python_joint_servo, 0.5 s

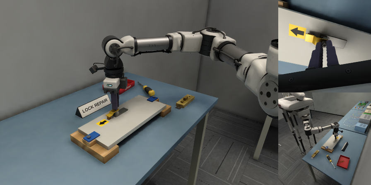R joints 35 96 -89 103 -84 90 -153, 724 140 89, 0 0 -100, 64 -77 0, 10. Torso joints 593. Base. Camera 163 506 459, 68 -59 -43, -65 -76 1
arm.servo_j([0.616, 1.673, -1.555, 1.793, -1.472, 1.563, -2.663])
arm.gripper.move(0.010)
torso.move(0.593)
base.move(0.000, 0.000, 0.000)

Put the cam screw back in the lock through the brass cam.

arm.servo_j([0.615, 1.674, -1.565, 1.793, -1.474, 1.554, -2.523])
arm.gripper.move(0.009)
